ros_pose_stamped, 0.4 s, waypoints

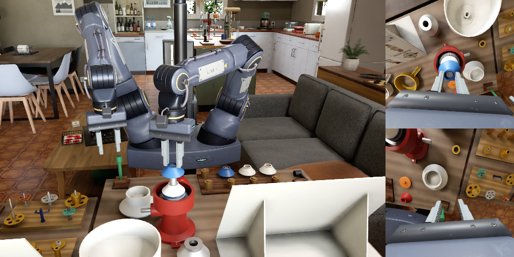R 362 -261 203, 0 0 -100, 27 -96 0, 40. L 517 -75 225, 0 0 -100, -41 -91 1, 26. Base. Camera 1280 -121 614, -93 12 -36, 13 99 0
right_pose: {position: {x: 0.3621, y: -0.2606, z: 0.2028}, orientation: {x: -0.991, y: -0.136, z: 0.002, w: 0.001}}
right_gripper: {position: 0.0404}
left_pose: {position: {x: 0.5172, y: -0.0749, z: 0.2247}, orientation: {x: 0.977, y: -0.211, z: 0.000, w: 0.003}}
left_gripper: {position: 0.0264}
base: {forward: 0.0000, left: 0.0000, turn_left: 0.000}

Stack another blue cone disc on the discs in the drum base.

right_pose: {position: {x: 0.3620, y: -0.2606, z: 0.2028}, orientation: {x: -0.991, y: -0.136, z: 0.002, w: 0.001}}
left_pose: {position: {x: 0.5170, y: -0.0742, z: 0.1828}, orientation: {x: 0.977, y: -0.211, z: -0.001, w: 0.003}}
left_gripper: {position: 0.0241}
base: {forward: 0.0001, left: 0.0001, turn_left: 0.000}
